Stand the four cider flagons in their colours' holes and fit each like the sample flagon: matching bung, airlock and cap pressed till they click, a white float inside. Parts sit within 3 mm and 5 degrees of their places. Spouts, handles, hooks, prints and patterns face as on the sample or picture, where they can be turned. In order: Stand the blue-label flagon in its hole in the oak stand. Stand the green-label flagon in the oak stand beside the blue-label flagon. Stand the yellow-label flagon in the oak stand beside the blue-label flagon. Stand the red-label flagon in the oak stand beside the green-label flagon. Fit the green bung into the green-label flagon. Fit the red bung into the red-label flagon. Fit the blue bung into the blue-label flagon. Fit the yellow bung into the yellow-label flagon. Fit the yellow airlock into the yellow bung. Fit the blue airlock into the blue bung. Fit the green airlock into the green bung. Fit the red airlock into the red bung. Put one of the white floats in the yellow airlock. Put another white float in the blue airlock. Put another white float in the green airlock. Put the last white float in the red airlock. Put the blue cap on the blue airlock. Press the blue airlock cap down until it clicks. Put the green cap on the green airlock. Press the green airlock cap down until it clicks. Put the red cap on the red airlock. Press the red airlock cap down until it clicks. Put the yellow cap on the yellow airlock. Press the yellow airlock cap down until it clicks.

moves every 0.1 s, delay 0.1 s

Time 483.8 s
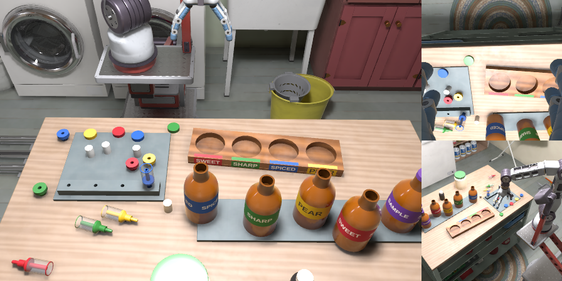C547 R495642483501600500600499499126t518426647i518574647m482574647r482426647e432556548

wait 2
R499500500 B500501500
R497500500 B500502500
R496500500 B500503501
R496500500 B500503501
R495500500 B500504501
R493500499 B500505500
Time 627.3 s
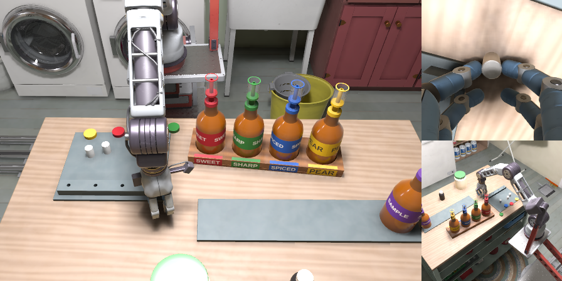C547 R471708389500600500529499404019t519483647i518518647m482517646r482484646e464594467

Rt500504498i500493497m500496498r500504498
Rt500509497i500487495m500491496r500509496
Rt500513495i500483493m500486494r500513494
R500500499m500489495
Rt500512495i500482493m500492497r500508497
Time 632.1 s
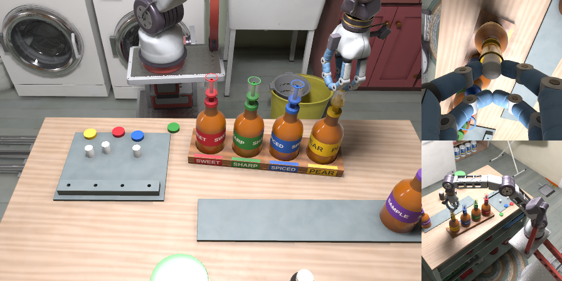C547 R577645433500600500530500405016t519485646i518516646m482506643r482494643e509583499

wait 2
R500499500t500506498i500491497m500497499r500503499
R500498500t500501500i500500501m500499500r500501500
Rt500499500i500501500m500501500r500499500
hold
Rt500499500i500500499m500501500r500499500
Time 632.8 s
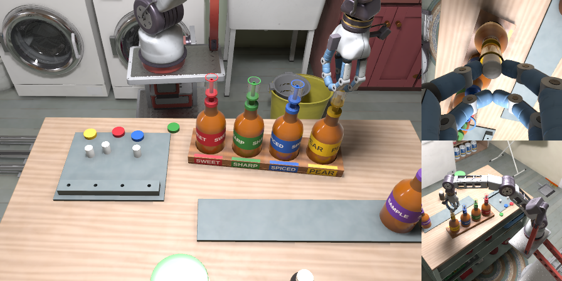C547 R577644433500600499530499405019t519483647i518518647m482508643r482493643e509583499

Rt500499500i500501500m500501500r500499500
Rt500495499i500505499m500505500r500495500
Rt500493500i500507500m500511502r500488502
Ri500505500m500512503r500487503
Rt500498501m500510503r500489503
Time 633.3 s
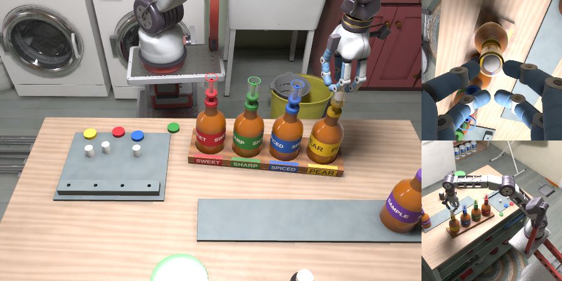C547 R577644433500600499530499405030t519477646i518523646m482514644r482486644e509583499

Rm500507502r500493502
hold
hold
R491496493
R481493485r500499500
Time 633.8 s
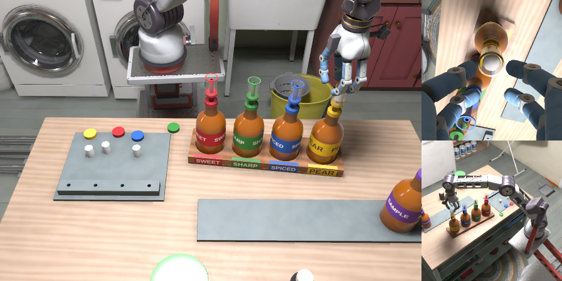C547 R577644433500600500530499405032t519477647i518524647m482523647r482477647e509583499

R469498474
R462506468
R457511464
R456510465
R456512467
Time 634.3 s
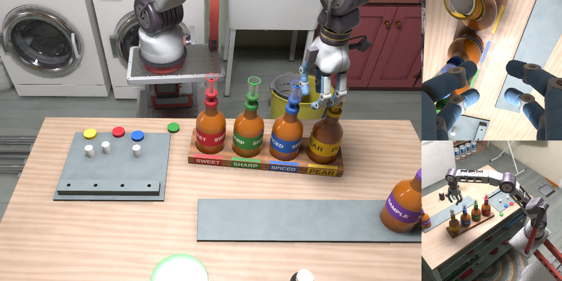C547 R561645420500600500530500405032t519477647i518524647m482523647r482477647e502582493

R456513472
R456514479
R455515485
R455516491
R454519496
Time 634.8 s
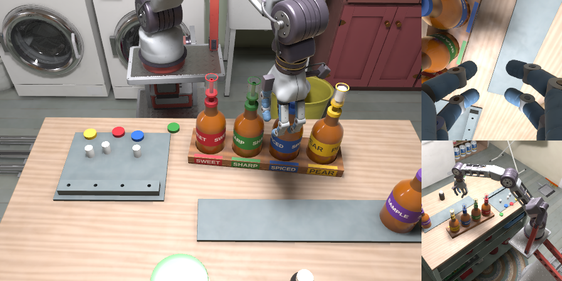C547 R536653406500600500530499405032t519477647i518524647m482523647r482476647e490580488

R454519503
R453521509
R453522514
R452523518
R452523520
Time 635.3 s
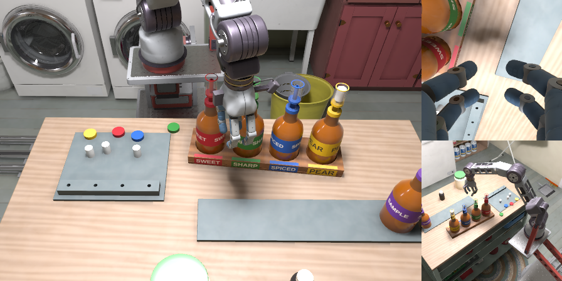C547 R514663408501600499530499404032t519477647i518524647m482523647r482476647e480575492

R452523520
R452524519
R452523519500501500500
R452523520
R452523520
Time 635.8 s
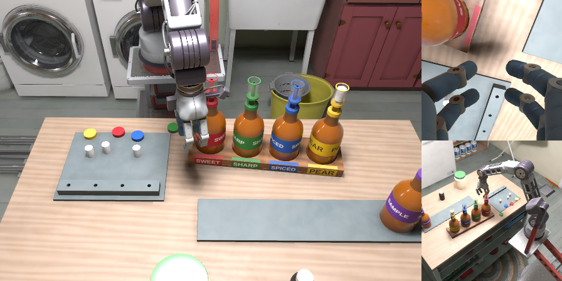C547 R486677419501600499529499404032t519477647i518524647m482523647r482476647e467568500

R452524519
R452523519
R452523520
R452524520
R452524519
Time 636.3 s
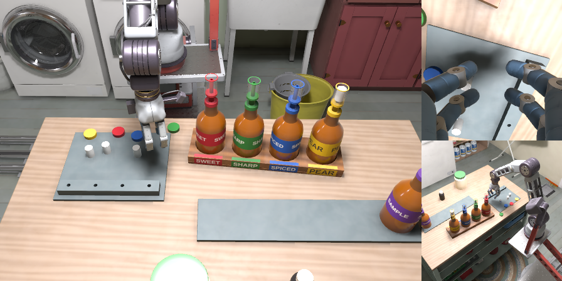C547 R460689429501600499529499404032t519477647i518524647m482523647r482476647e458567502

R455522518
R472514512
R490505505
hold
hold
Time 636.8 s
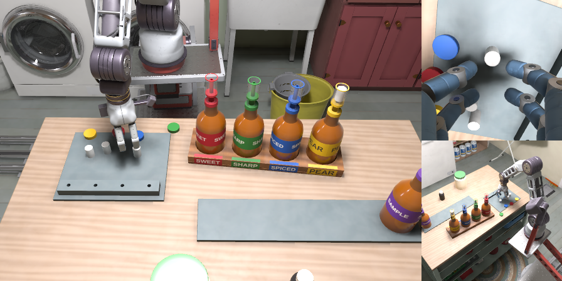C547 R445697435501600499529499404032t519477647i518524647m482523647r482476647e453567501

hold
hold
R500500499
hold
hold
hold
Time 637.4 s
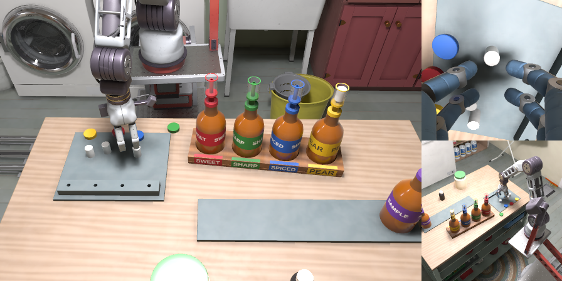C547 R445696434500600499529499404032t519477647i518524647m482523647r482476647e453568501

R500508500
R500515499
R500519499501500500500
R500516500t500503500i500498500m500498500r500502500
R500514500t500506500i500495500m500495500r500505500
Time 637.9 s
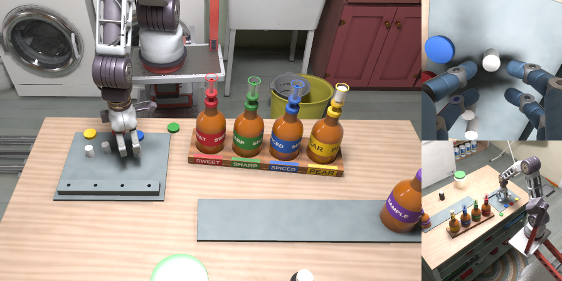C547 R445703434500600500529500404031t519477647i518524647m482523647r482477647e452570496

R500510501t500506500r500505500
R500506500t500506500i500495500m500495500r500505500
Rt500505500i500495500m500495500r500505500
Rt500502500i500499500m500499500r500501500
Rt500505497i500492497m500494497r500506497
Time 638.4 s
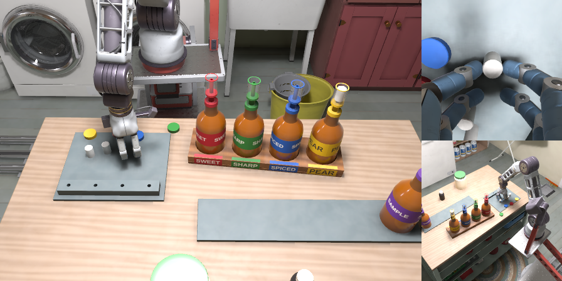C547 R445706434500600500529500404020t519484648i518519647m482516647r482483647e452571494

R500501500t500509495i500486494m500489495r500512495
Rt500512495i500482493m500486494r500515494
R501498500
R503487499t500512496
R507475498
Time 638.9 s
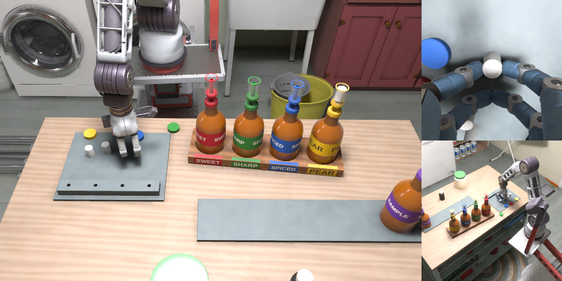C547 R446704434500600500529500404017t519485646i518518646m482507642r482494642e452571495

R515466494
R524462490
R530460488
R534459487
R535459487
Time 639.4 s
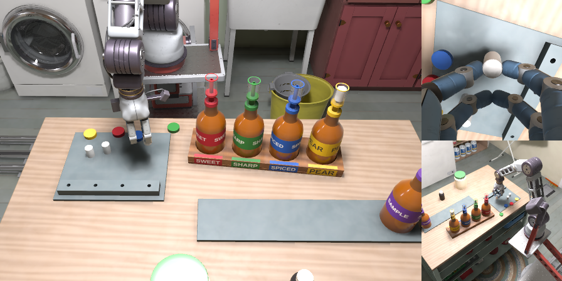C547 R458684429500600500529500404017t519485647i518518646m482507642r482494642e458565505

R535459487
R535459487
R535459487
R535460487
R535460487
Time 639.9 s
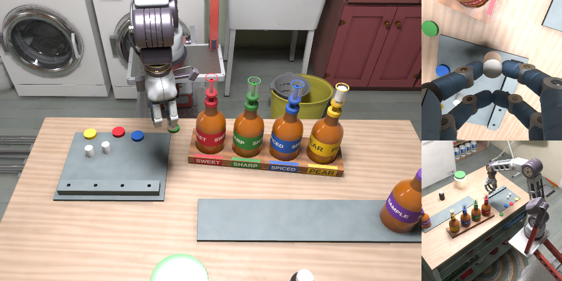C547 R477662423500600500529500404017t519485647i518518646m482507642r482494642e464564509

R536462489
R537465491
R539469494
R540473498
R542477502
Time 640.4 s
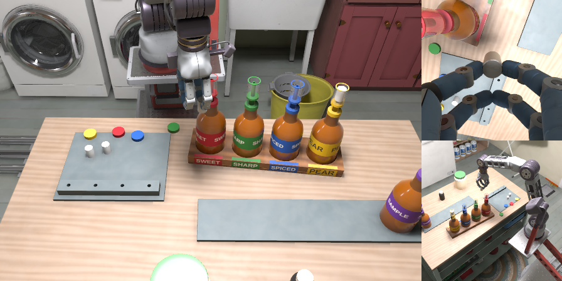C547 R495646420500600500529500404017t519485647i518518646m482507642r482494642e469565508

R544480504
R546484507
R547488511
R549492515
R550495517
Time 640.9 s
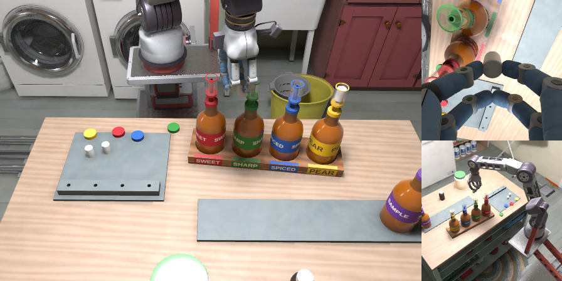C547 R518637424500600500529500404017t519485647i518518646m482507642r482494642e477566508

R551497518
R552498519
R552498520
R548499519
R530499512
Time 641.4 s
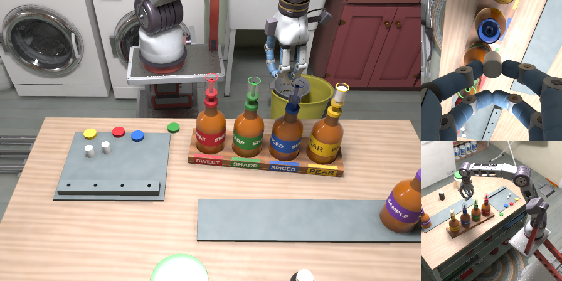C547 R545635434500600500529500404017t519485647i518518646m482507642r482494642e487568509

R511500504
hold
hold
hold
hold
R500507500
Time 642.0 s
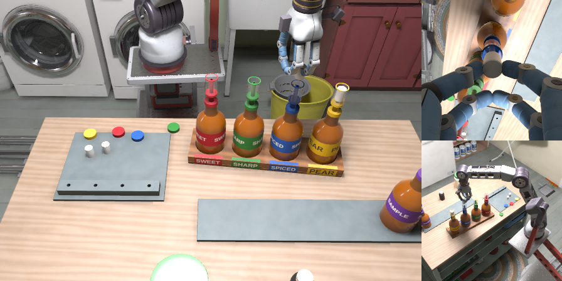C547 R550635436501600500529500404017t519485647i518518646m482507642r482494642e491569509

R500513500
R500515500
R500513500
R500514500
R501514500
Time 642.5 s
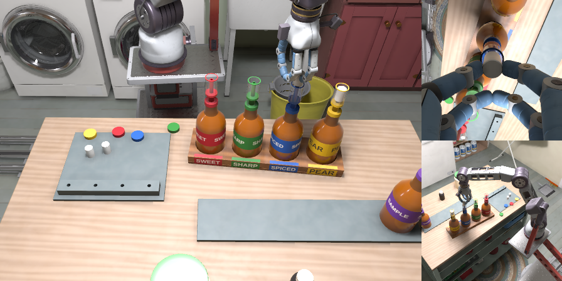C547 R550642436500600500529500404017t519485647i518518646m482507642r482494642e491569508

R500510500
hold
hold
hold
Rt500506498i500492497m500498499r500502499
R500499500t500501500i500499500m500499500r500501500
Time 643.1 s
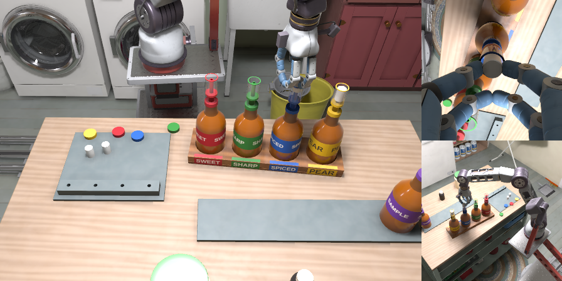C547 R550645436501600500529500404017t519485647i518518646m482507642r482494642e491570508

R500498500t500499500i500501500m500501500r500499500
hold
Rt500499500i500500499m500501500r500499500
Rt500499500i500501500m500502500r500499500
Rt500495500i500505500m500505501r500494501
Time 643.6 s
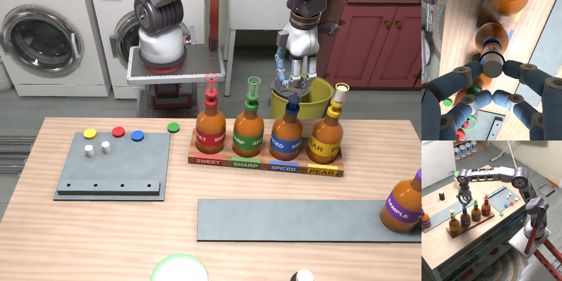C547 R550644436501600500529500404022t519483647i518520646m482508642r482492643e491570508

Rt500493499i500507500m500511502r500489502
Ri500505500m500512503r500487503
Rt500497500i500502500m500510503r500490503
Ri500499500m500506502r500493502
Ri500498500m500504501
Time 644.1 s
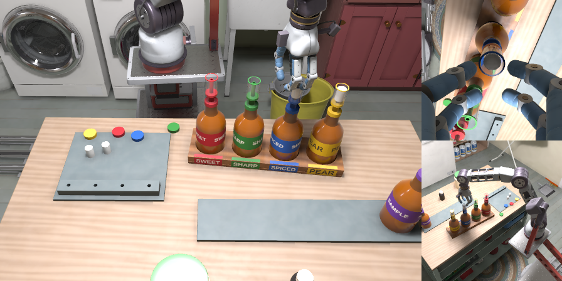C547 R550644436501600500529500404034t519476647i518525646m482521646r482479646e491570508

hold
hold
hold
hold
R489492495r500499500
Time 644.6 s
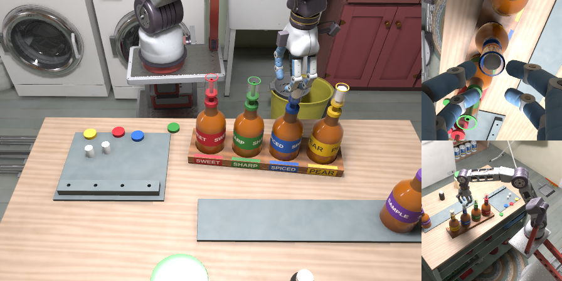C547 R550644436501600500529500404032t519476647i518524646m482523646r482477646e491570508

R477486489
R463487482
R454493478
R449496476
R449497477
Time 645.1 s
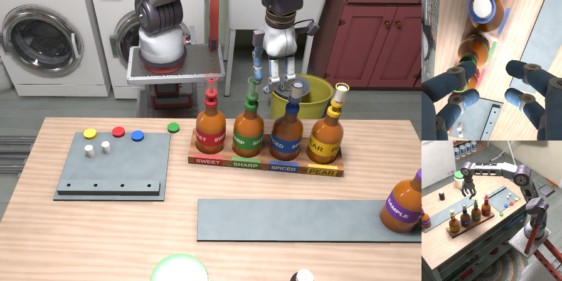C547 R531639427501600500529500404032t519476647i518524646m482523646r482476646e483568507

R449501480
R450504484
R450508489
R451512493
R451517497
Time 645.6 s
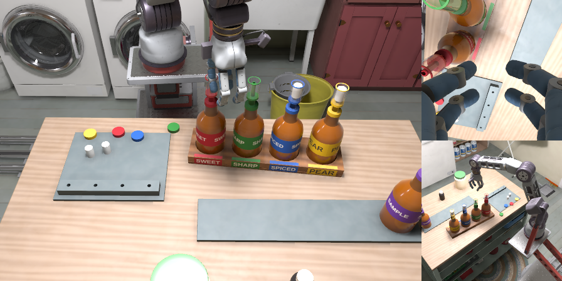C547 R505642419501600500529500404032t519476647i518524646m482523646r482476646e473566506

R452521501
R451524505
R452526508
R452528510
R452529510
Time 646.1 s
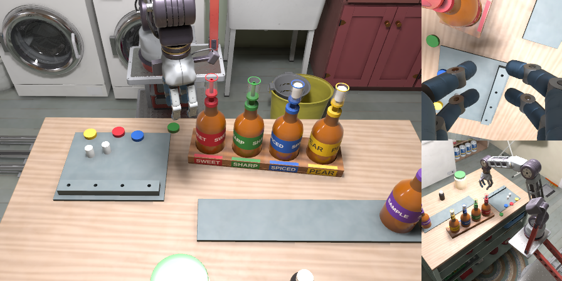C547 R480655421501600500529500404032t519476647i518524646m482523646r482476646e465564509

R452528510
R452528509
R452528509
R452528509
R453528510
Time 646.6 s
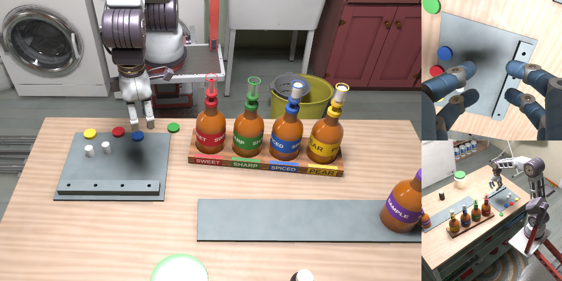C547 R454670426501600500529500404032t519476647i518524646m482523646r482476646e457564508

R452529510
R452529510
R452528510
R452528509
R452529509
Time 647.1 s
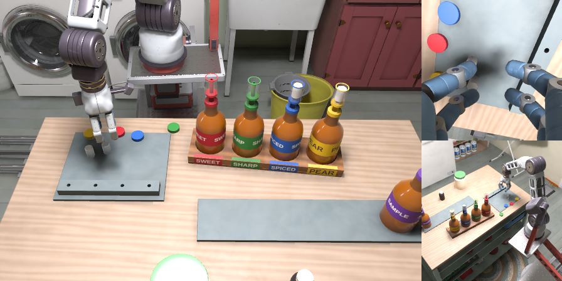C547 R429685430501600500529500404032t519476647i518524646m482523646r482476646e447567503

R452529509
R455526509
R472516506
R490506502
R500500500
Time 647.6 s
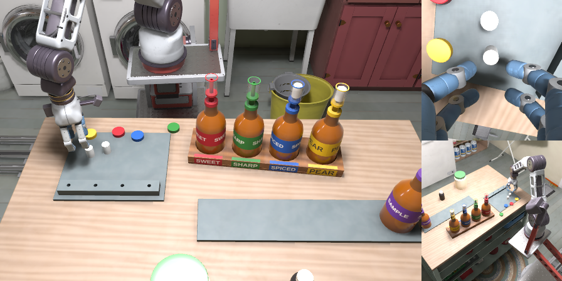C547 R411696433500600500529500404032t519476647i518524646m482523646r482476646e438571498

hold
hold
hold
R500508500
R500517501500501500500
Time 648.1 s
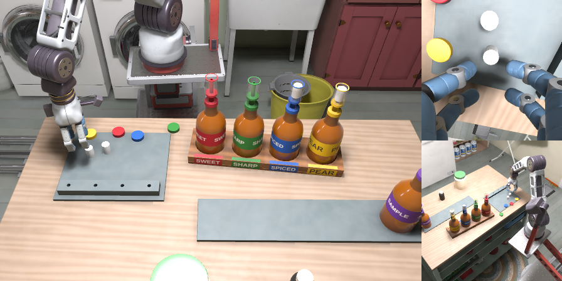C547 R411697433500600500529500404032t519476647i518524646m482523646r482476646e438571498

R500521501
R501518501t500502499i500499500m500499500r500501500
R501515500t500506499i500496500m500496500r500505500
R500511500t500505500i500492500m500492500r500508500
R500506500t500504500i500494500m500496500r500505500
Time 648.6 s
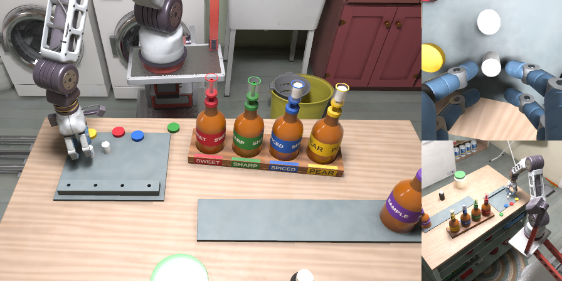C547 R411706434500600500528500404024t519480646i518521646m482520646r482480646e436575493

R500502500499500501500t500504500m500496500r500505500
Rt500505500i500496500m500496500r500504500
R500500500500500500500t500502500i500499500
Rt500502499i500494498m500496498r500505498
Rt500506497i500487495m500491496r500510496
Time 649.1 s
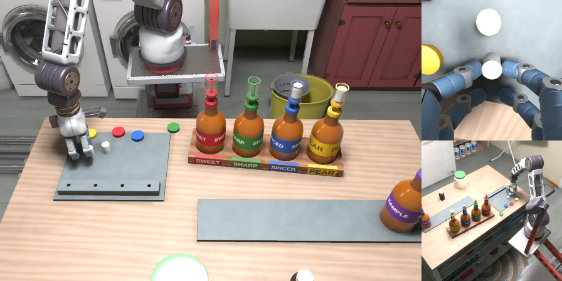C547 R411706434500600499528499404019t519483647i518517647m482514646r482486646e436575493

Rt500510496i500483493m500487494r500514494
Ri500485494r500511495
R500497500t500512496i500484494m500492497r500508497
R503486499
R508474497
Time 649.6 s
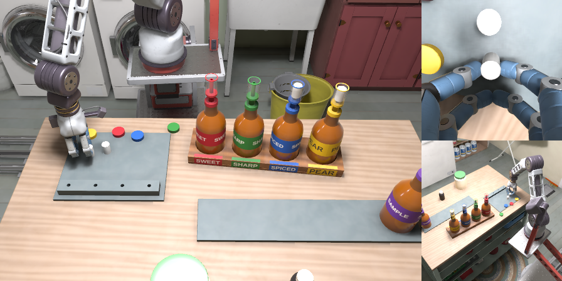C547 R412704433500600499528499404016t519484646i518515646m482507643r482494643e436574494

R518465494r500506497
R527462491
R534460490
R537459488
R538458488
